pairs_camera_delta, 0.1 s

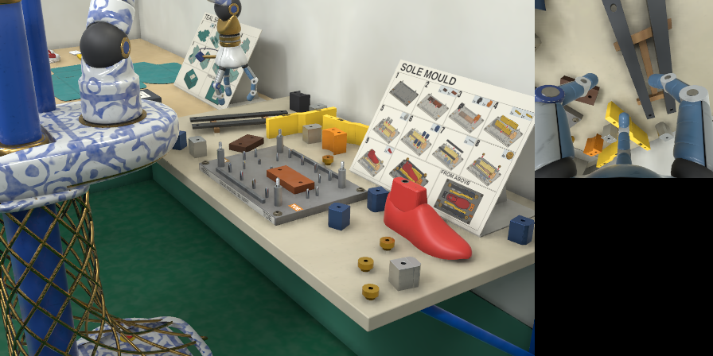R -97 -236 1952, 4 91 41, 64 -34 69, 78, tips 0 -48 146, 40 23 146, -40 23 146. Base. Camera 1487, -1 -92 -40

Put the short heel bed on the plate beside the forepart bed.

position x=+13 y=+32 z=-44 rotation rx=-0.6 ry=-2.5 rz=-0.4 grip=+5 thumb thumb_x=+0 thumb_y=-2 thumb_z=+1 index index_x=+3 index_y=+1 index_z=+0 middle middle_x=-3 middle_y=+1 middle_z=+0 | base forward=+0 left=+0 turn_left=+0.0
